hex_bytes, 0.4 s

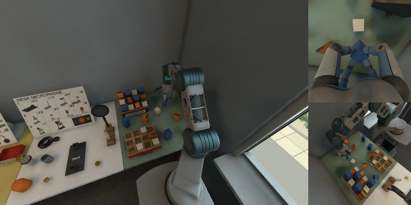R 93 650 684, 0 100 1, 22 0 98, 35, tips 0 -27 156, 27 0 157, 0 27 157, -28 0 157. Base. Camera 780, 0 72 70, 100 0 0

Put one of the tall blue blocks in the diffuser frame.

93238E6DF7F98095A3DF8800800800800800800800800800800800800800800800
